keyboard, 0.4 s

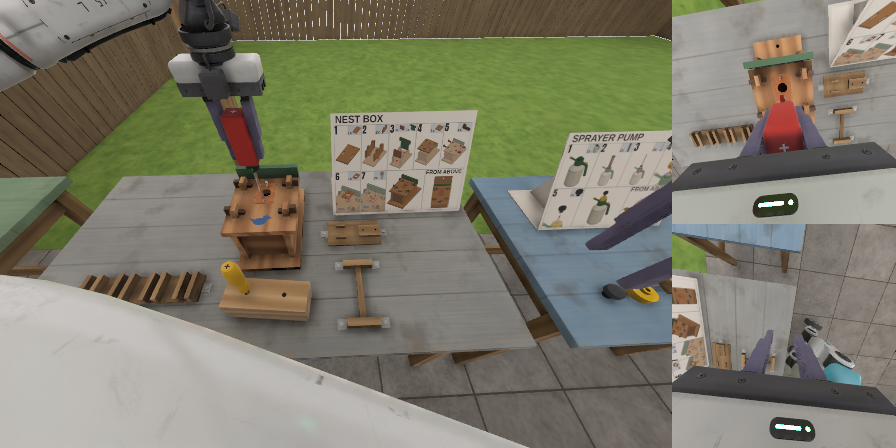R 340 237 133, -1 100 0, 2 0 -100, 40. L -187 277 414, 0 100 0, 100 0 5, 42. Base. Head 17 52. Camera 564, 0 78 62, 100 0 0

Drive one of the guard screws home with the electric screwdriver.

L> f1 x10
